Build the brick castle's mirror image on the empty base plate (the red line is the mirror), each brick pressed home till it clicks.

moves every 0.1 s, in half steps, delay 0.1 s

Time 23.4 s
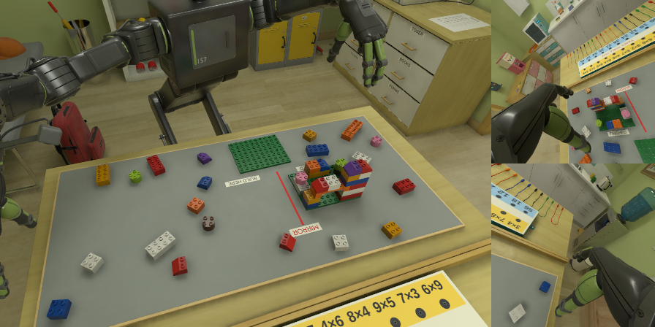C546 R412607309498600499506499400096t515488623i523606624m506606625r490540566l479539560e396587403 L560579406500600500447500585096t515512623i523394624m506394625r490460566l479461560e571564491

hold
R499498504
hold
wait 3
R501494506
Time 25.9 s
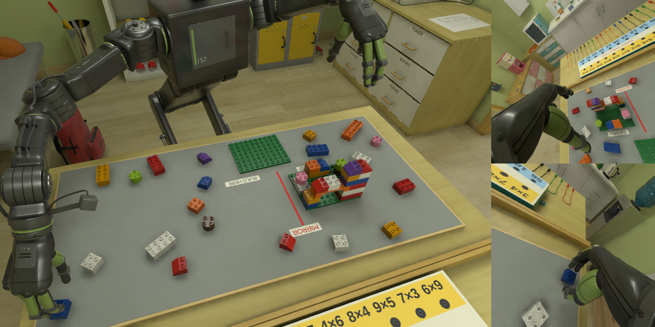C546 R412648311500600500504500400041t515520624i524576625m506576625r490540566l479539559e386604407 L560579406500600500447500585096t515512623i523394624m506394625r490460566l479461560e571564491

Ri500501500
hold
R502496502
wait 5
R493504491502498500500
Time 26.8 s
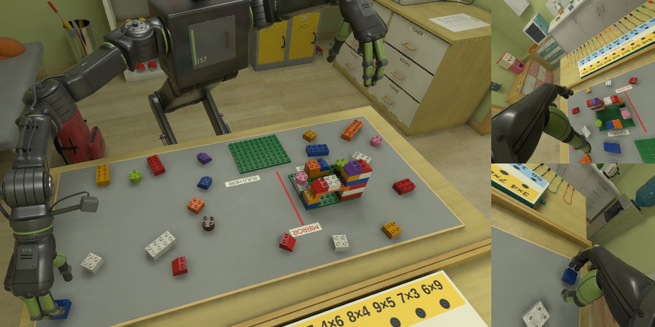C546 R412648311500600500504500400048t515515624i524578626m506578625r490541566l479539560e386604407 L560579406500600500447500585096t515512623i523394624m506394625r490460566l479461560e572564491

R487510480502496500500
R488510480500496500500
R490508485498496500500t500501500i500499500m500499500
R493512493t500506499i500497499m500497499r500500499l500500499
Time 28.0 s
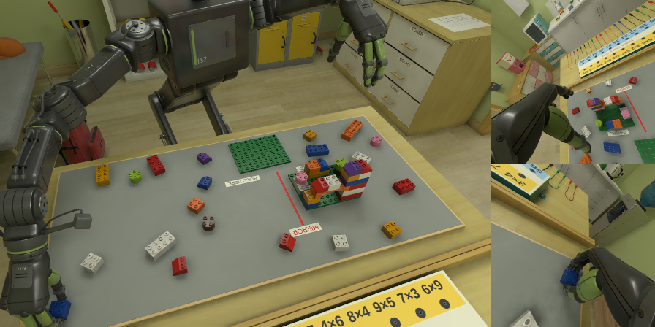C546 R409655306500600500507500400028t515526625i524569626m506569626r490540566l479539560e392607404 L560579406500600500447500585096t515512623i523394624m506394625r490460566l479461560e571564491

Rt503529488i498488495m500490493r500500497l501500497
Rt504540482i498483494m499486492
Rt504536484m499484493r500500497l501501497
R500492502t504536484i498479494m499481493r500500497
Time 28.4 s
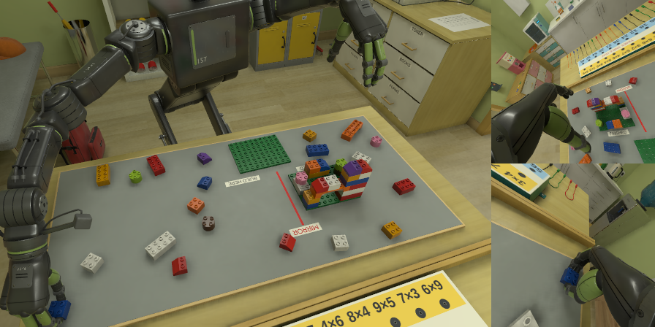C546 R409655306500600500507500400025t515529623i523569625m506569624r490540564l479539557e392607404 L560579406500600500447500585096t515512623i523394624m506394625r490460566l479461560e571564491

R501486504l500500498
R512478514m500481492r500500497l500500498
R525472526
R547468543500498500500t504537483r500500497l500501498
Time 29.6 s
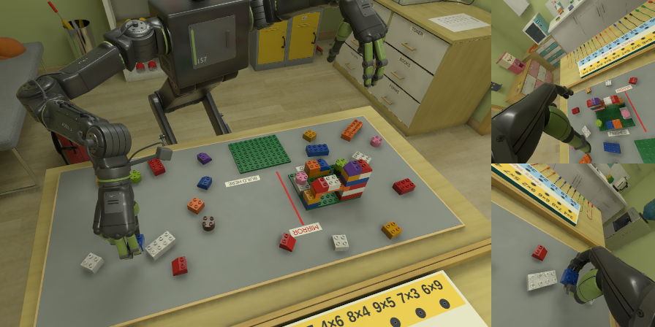C546 R446643338499600499514500401025t515528624i524568625m507569625r490542557l478542551e382604409 L560579406500600500447500585096t515512623i523394624m506394625r490460566l479461560e571564491

R590490583500494498500e533502482
R590492583e539496479
R590494583502496500500
R590496583502494500500
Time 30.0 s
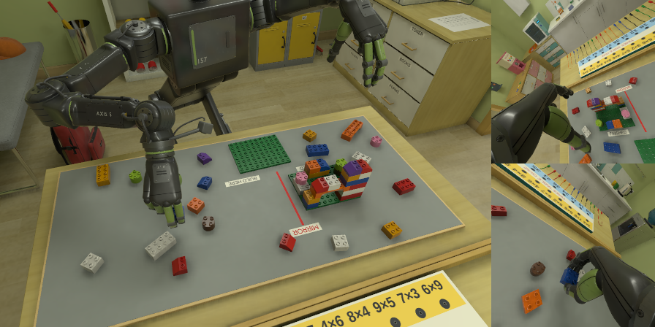C546 R466642356500600500517500401025t515528624i524568625m507569625r490542556l478542551e388604406 L560579406500600500447500585096t515512623i523394624m506394625r490460566l479461560e571564491

R590498583500494500500
R590500583500494500500
R590502583
R588504582500496500500e587506483
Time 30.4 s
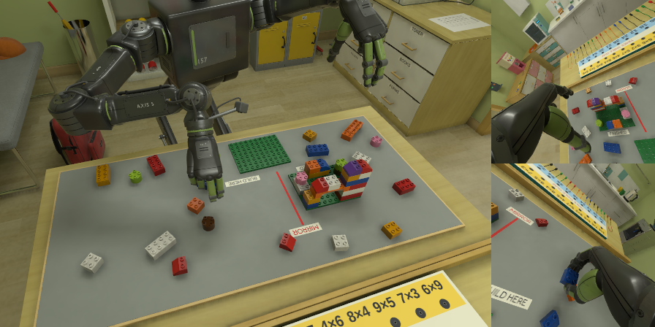C546 R486642374500600500521500402025t515528624i524568625m507569625r490542556l478542551e403606400 L560579406500600500447500585096t515512623i523394624m506394625r490460566l479461560e571564491

R588504584500494500500e592502488
R590504583500494500500e602506495
R590506583500494500500e603508502
R588508582e606508510
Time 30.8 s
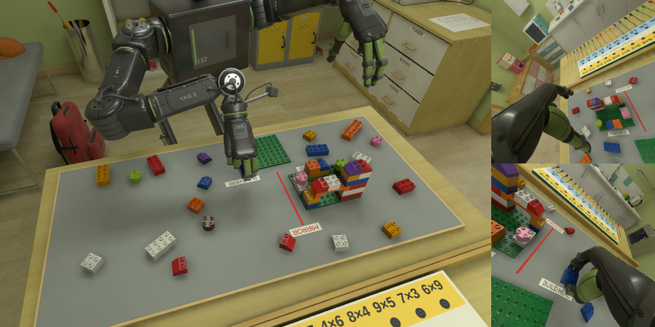C546 R503643390500600500524500403025t515528624i524568625m507569625r490542556l478542551e424607398 L560579406500600500447500585096t515512623i523394624m506394625r490460566l479461560e571564491

R588510580500496500500e607508518
R584510578500494500500e600494523
R579512575t506537483m498481492r500501500e591480526
R566516563500496498500e577472526
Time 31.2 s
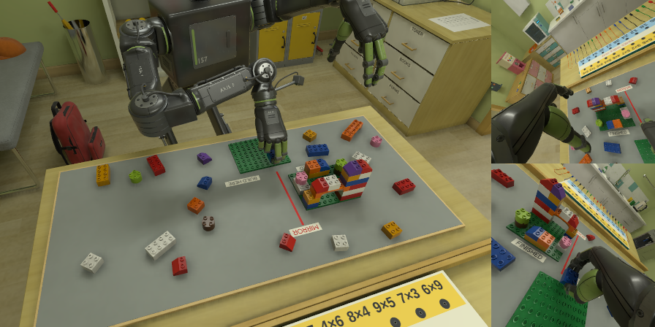C546 R525646410499600500528500404025t515528624i524568625m507569625r490542556l478542551e447608402 L560579406500600500447500585096t515512623i523394624m506394625r490460566l479461560e571564491

R550518547e557484524
R528514530e536494517
R514508516e515504508
hold
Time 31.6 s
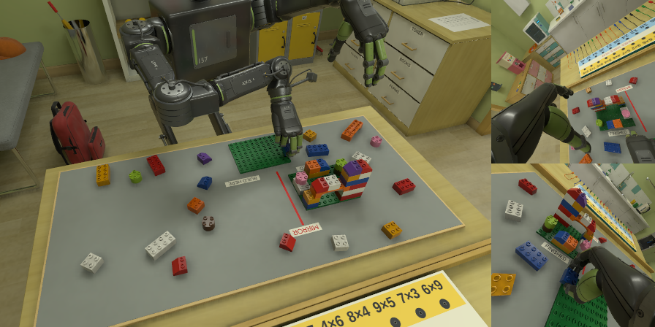C546 R535650419500600500530500404025t516528624i524568625m505568625r490543556l478542551e460604407 L560579406499600500447500585096t515512623i523394624m506394625r490460566l479461560e571564491

hold
hold
R498498502
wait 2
R496498499
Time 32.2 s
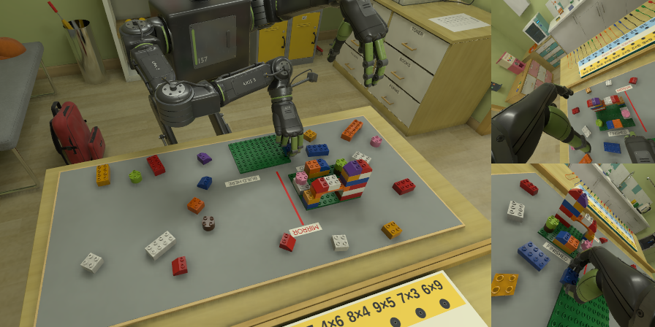C546 R536651419500600500530500404025t516528624i524568625m505568625r490543556l478542551e461605407 L560579406499600500447500585096t515512623i523394624m506394625r490460566l479461560e571564491

hold
R496500499
hold
R498498500
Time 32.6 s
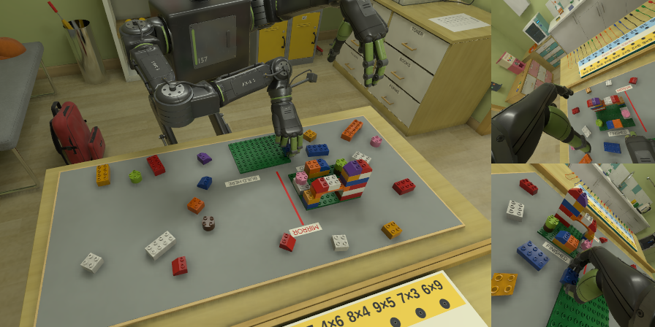C546 R535651419500600500530500405025t516528624i524568625m505568625r490543556l478542551e460605407 L560579406499600500447500585096t515512623i523394624m506394625r490460566l479461560e571564491

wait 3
Rt504537483
hold
hold
R496498499500498500500
R492498497500496500500
R491498495500496498500
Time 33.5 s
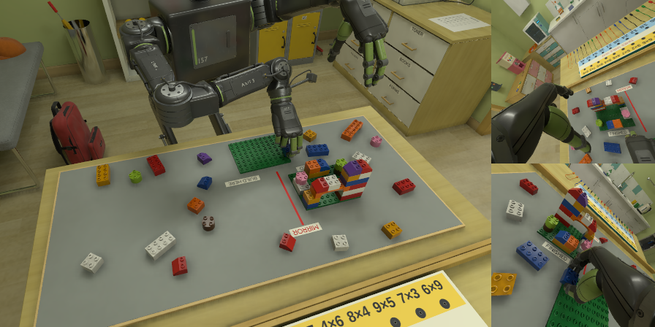C546 R535651418500600501531500405025t516528624i524568625m505568625r490543556l478542551e460605407 L560579406499600500447500585096t515512623i523394624m506394625r490460566l479461560e571564491

R491498493500496498500
R491498493500496498500
R491498495498496498500
R491500495
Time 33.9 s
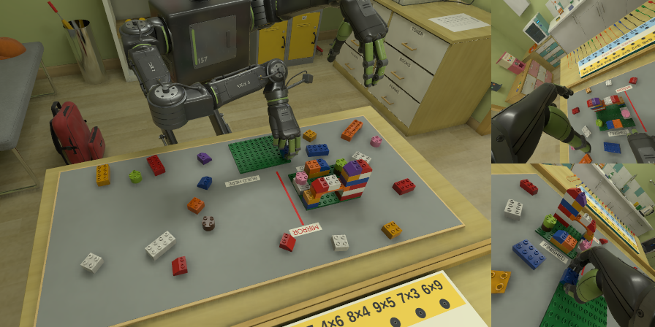C546 R533651417501600501533500406025t516528624i524568625m505568625r490543556l478542551e457605405 L560579406499600500447500585096t515512623i523394624m506394625r490460566l479461560e571564491

R493502495500498498500t503537483
R494504497
R496504499
R498502500
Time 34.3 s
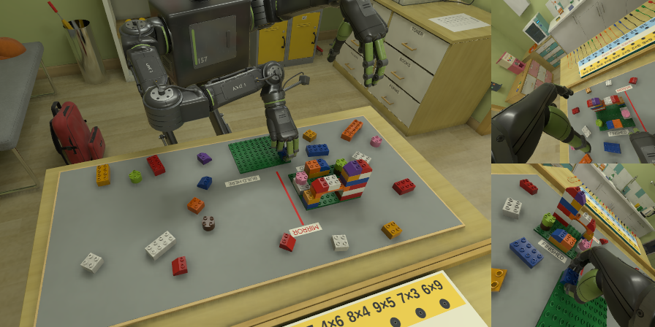C546 R532652416503600500535499406025t515528624i524568625m505568625r490543556l478542551e454606404 L560579406499600500447500585096t515512623i523394624m506394625r490460566l479461560e571564491

R498502500
R498504500
R498504502
R498502500
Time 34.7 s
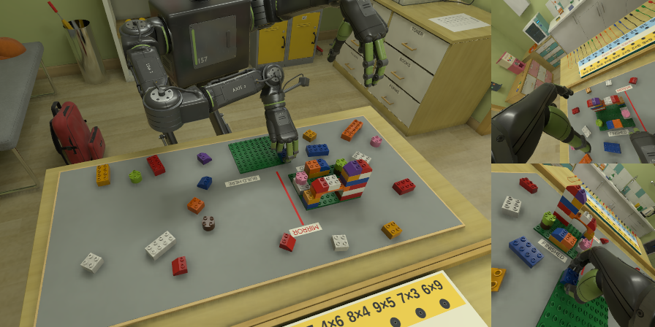C546 R532653416503600500535499406025t515528624i524568625m505568625r490543556l478542551e454606404 L560579406499600500447500585096t515512623i523394624m506394625r490460566l479461560e571564491

R500500498
R502500498
R503500504
R501500508
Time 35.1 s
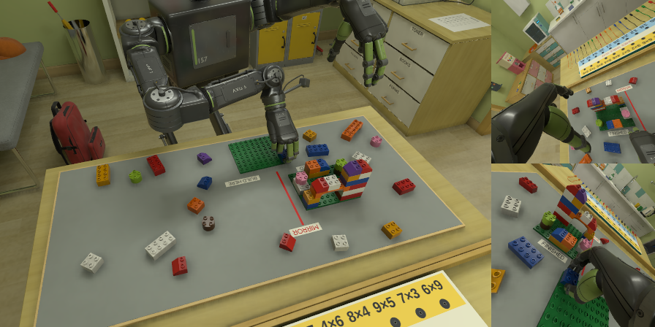C546 R532653415503600500535499406025t514528624i524568625m505568625r490543556l478542551e454606404 L560579406500600500447500585096t515512623i523394624m506394625r490460566l479461560e571564491

R495500509
R491502505
R490502499
R493504495
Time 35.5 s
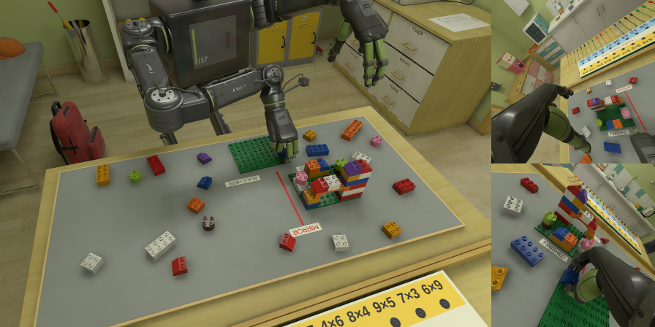C546 R532653416503600500535499406025t514528624i524568625m505568625r490543556l478542551e454607404 L560579406499600500447500585096t515512623i523394624m506394625r490460566l479461560e571564491

R498508498
R500512500500500500500
R498516500
R498520502
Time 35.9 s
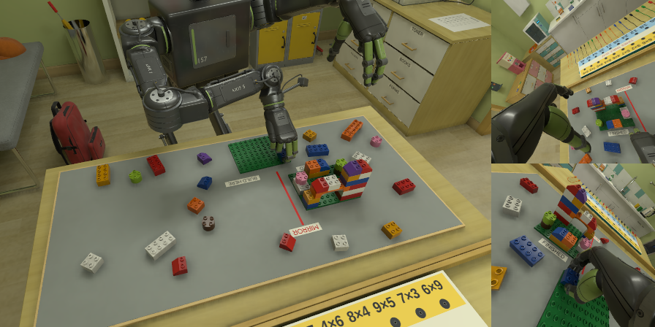C546 R532653416503600500535499406025t514528624i524568625m505568625r490543556l478542551e454607404 L560579407500600500447500585096t515512623i523394624m506394625r490460566l479461560e571564491

R498524502
R500498500500500500500
R500498498502500502500
hold
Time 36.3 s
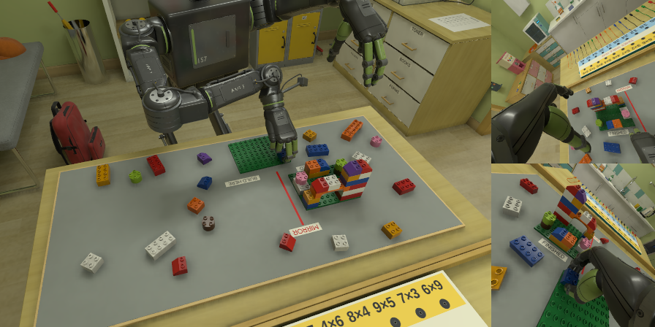C546 R532653416503600500535499406025t514528624i524568625m505568625r490543556l478542551e454607404 L560580406499600500447500585096t515512623i523394624m506394625r490460566l479461560e571564490

R498500502
hold
hold
R500494500
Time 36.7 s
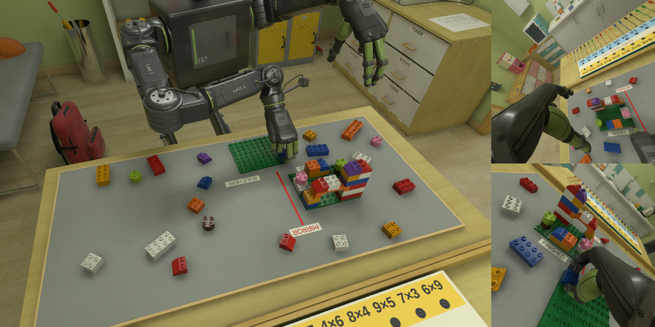C546 R532653416503600500535499406025t515528624i524568625m505568625r490543556l478542551e454607404 L560579406500600500447500585096t515512623i523394624m506394625r490460566l479461560e571564491

R500488500
R500486500
R498486502
R498490502
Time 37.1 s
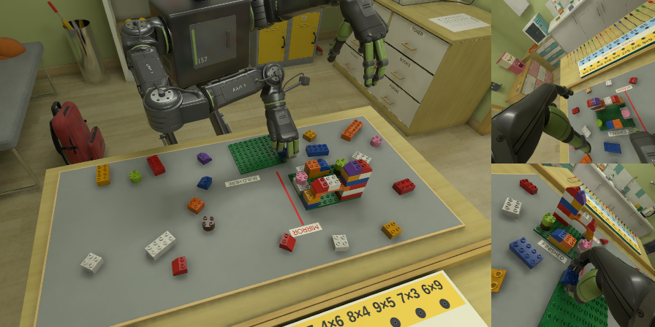C546 R532652416503600500535499406025t515528624i524568625m505568625r490543556l478542551e454607404 L560579406499600500447500585096t515512623i523394624m506394625r490460566l479461560e571564491

R498494502
hold
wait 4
R500500500
R500502500
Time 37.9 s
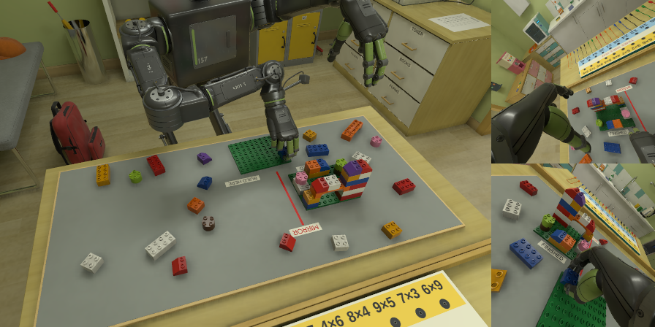C546 R532651416503600500535499406025t515528624i524568625m505568625r490543556l478542551e454606404 L560579406499600500447500585096t515512623i523394624m506394625r490460566l479461560e571564491

R500506502
R500506502
R500506502
R498506500
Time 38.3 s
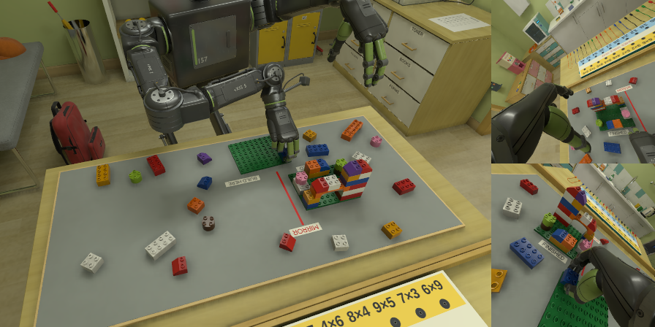C546 R533652416503600500535499406025t515528624i524568625m505568625r490543556l478542551e454607404 L560579406499600500447500585096t515512623i523394624m506394625r490460566l479461560e571564491

R498504500
R501500496
R502500498
R504500503
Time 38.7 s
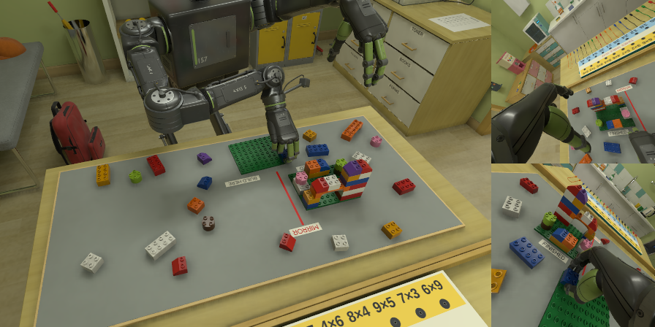C546 R533653415503600500535499406025t515528624i524568625m505568625r490543556l478542551e454607404 L560579407500600500447500585096t515512623i523394624m506394625r490460566l479461560e571564491

R501500508
R495500509
R491500505
R490500499
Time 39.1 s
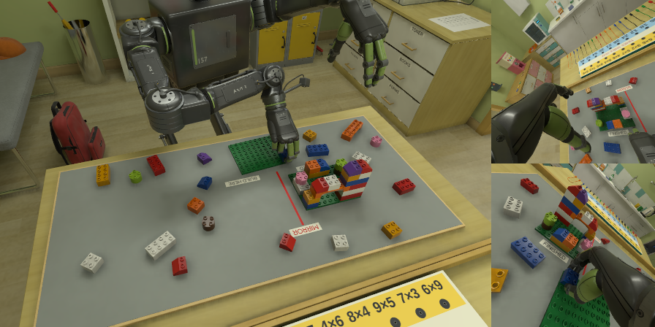C546 R533653416503600500535499406025t514528624i524568625m505568625r490543556l478542551e455608405 L560580406499600500447500585096t515512623i523394624m506394625r490460566l479461560e571564491

R492502497
R498506498500502500500
R500510500
R498514502
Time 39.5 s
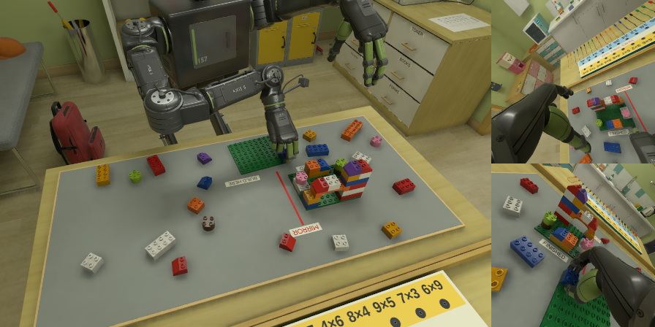C546 R532654416503600500535499406025t514528624i524568625m505568625r490543556l478542551e454608404 L560579407499600500447500585096t515512623i523394624m506394625r490460566l479461560e571564491

R498518502
R496518501502500500500
R496522501
R496526503
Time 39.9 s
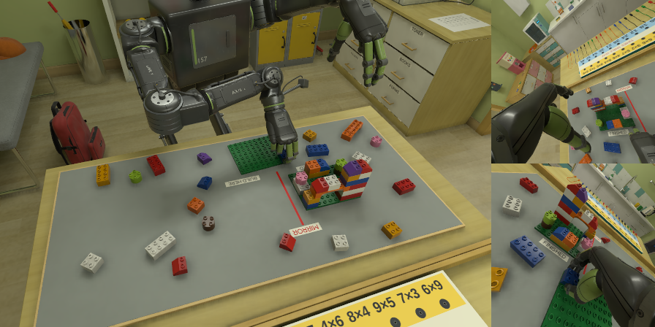C546 R532654416504600500534499406025t514528623i524568625m505568625r490543556l478542551e454609404 L560579407500600500447500585096t515512623i523394624m506394625r490460566l479461560e571564491

R500498500500500500500
R500498500500500502500
hold
R496500501500500500500
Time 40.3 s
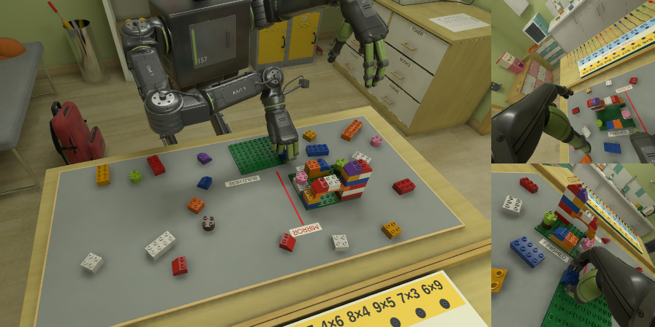C546 R533654416504600500534499406025t514528623i524568625m505568625r490543556l478542551e454609405 L560580406499600500447499585096t515512623i523394624m506394625r490460566l479461560e571564490

hold
hold
R500498500501500506500
R500494500501500510500
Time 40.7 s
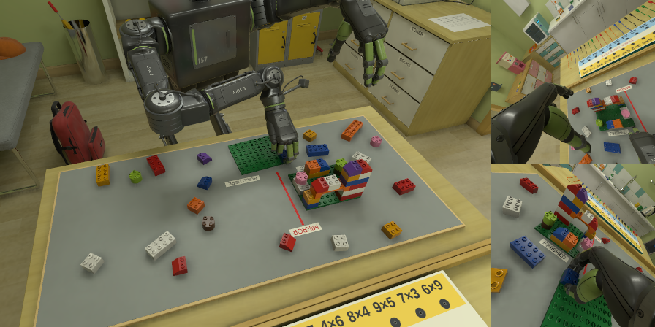C546 R533654416503600500534499406025t514528623i524568625m505568625r490543556l478542551e454609404 L560579406499600500447500585096t515512623i523394624m506394625r490460566l479461560e571564491

R500490500
R500484500
R498472500
R498462498
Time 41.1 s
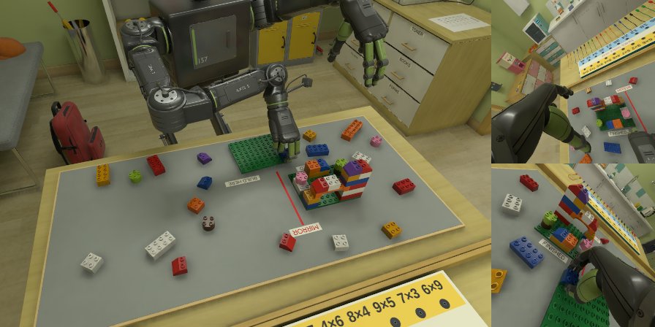C546 R533652416499600501534501406025t514528623i524568625m505568625r490543556l478542551e456607405 L560579406499600500447500585096t515512623i523394624m506394625r490460566l479461560e571564491

R498452486
R494448469
R490450440500502502500
R489458416e468470486
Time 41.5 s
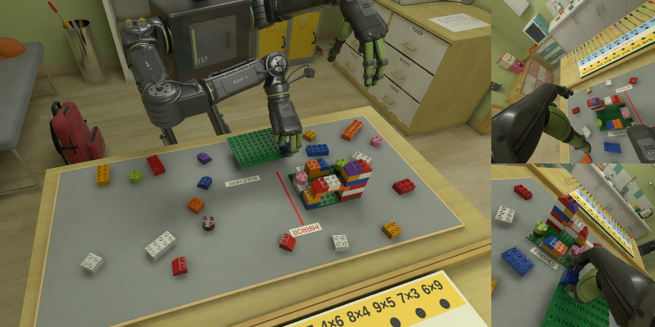C546 R532643412500600500534501406025t514528623i524568625m505568625r490543556l478542551e455603404 L560579406499600500447500585096t515512623i523394624m506394625r490460566l479461560e571564491

R485476397500504500500e460478485
R485494389
R485518389500504500500
R485540397
